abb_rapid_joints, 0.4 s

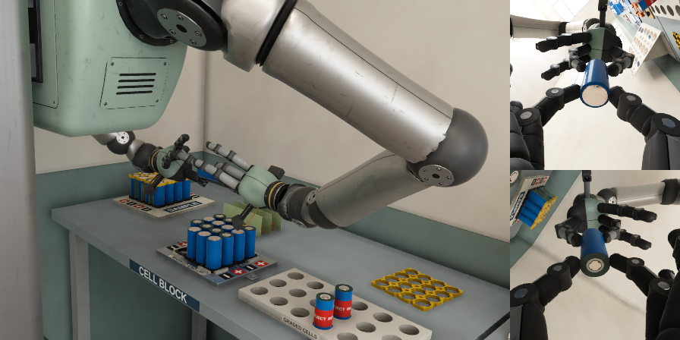R joints 52 46 -104 105 15 30 5, 412 53 213, 6 100 2, -70 2 71, 28, tips 0 -24 145, 23 78 145, 0 22 147, -23 77 145. L joints 48 61 -94 93 3 65 3, 419 130 211, -9 -99 8, 69 -12 -71, 25, tips 0 22 144, 23 -85 141, 0 -21 146, -23 -86 141. Torso joints 891. Base. Camera -371 -715 511, 73 64 -25, 67 -74 5
T_ROB_R: MoveAbsJ [51.7,46.1,-103.5,104.8,14.6,30.1,4.7], vmax, fine, tool0;
T_ROB_R: g_MoveTo 28.4;
T_ROB_R: Set_thumb [0.0,-23.9,144.8];
T_ROB_R: Set_index [23.0,78.3,144.6];
T_ROB_R: Set_middle [0.0,22.1,147.2];
T_ROB_R: Set_ring [-23.0,77.2,145.0];
T_ROB_L: MoveAbsJ [47.9,60.9,-94.2,92.9,3.5,65.2,3.0], vmax, fine, tool0;
T_ROB_L: g_MoveTo 25.4;
T_ROB_L: Set_thumb [0.0,22.3,144.3];
T_ROB_L: Set_index [23.0,-85.5,141.3];
T_ROB_L: Set_middle [0.0,-20.8,146.0];
T_ROB_L: Set_ring [-23.0,-85.7,141.4];
Set_torso [891.1];
Set_base [0.0,0.0,0.0];

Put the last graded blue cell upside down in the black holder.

T_ROB_R: MoveAbsJ [53.5,51.4,-104.3,106.7,12.1,31.4,4.9], vmax, fine, tool0;
T_ROB_R: g_MoveTo 35.2;
T_ROB_R: Set_thumb [0.0,-28.4,144.5];
T_ROB_R: Set_index [23.0,85.3,141.1];
T_ROB_R: Set_middle [0.0,27.4,146.7];
T_ROB_R: Set_ring [-23.0,84.2,141.5];
T_ROB_L: MoveAbsJ [55.3,64.4,-101.0,97.7,-0.4,58.8,-0.1], vmax, fine, tool0;
T_ROB_L: g_MoveTo 10.5;
T_ROB_L: Set_thumb [0.0,-2.9,133.4];
T_ROB_L: Set_index [23.0,-78.9,144.9];
T_ROB_L: Set_middle [0.0,15.6,126.8];
T_ROB_L: Set_ring [-23.0,-78.4,144.5];
Set_torso [892.4];
Set_base [0.1,0.0,0.0];
